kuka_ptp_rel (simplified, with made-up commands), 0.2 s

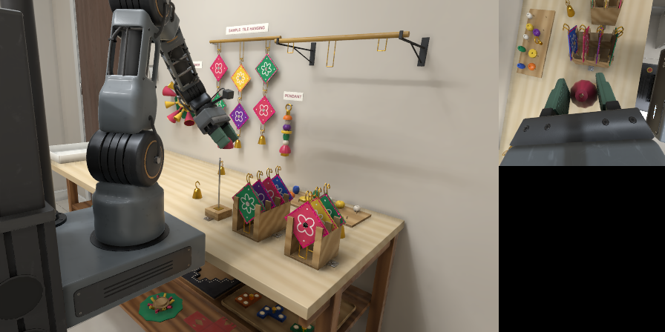R joints -34 7 121 135 -70 128, 408 84 240, 25 -63 -73, -94 -33 -3, 45. Torso joints 448. Base. Camera -228 -604 410, 71 66 -25, 69 -72 5

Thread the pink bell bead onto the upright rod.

PTP_REL {A1 -5.32, A2 0.22, A3 2.21, A4 1.93, A5 -0.74, A6 4.26}
GRIP(34.7)
